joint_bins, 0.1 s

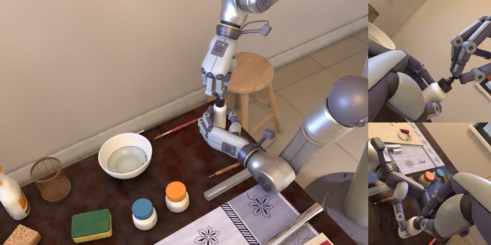R joints -37 61 52 1 46 -33, 586 178 183, 3 -3 -100, 41 91 -1, 4, tips 18 39 136, 23 59 137, 5 60 137, -11 28 70. L joints 23 54 114 -70 -73 79, 590 182 112, 15 -99 -6, -98 -14 -12, 31, tips 16 -27 136, 25 -75 137, 6 -74 138, -14 -72 133. Camera 531 990 901, 14 -69 -71, -99 -12 -7

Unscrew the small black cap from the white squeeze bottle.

129 132 118 133 138 117 0 128 128 128 128 128 128 128 128 128 128 128 128 128 128 128 128 128 128 37 128 128 128 128 128 128 128 128 128 128 128 128
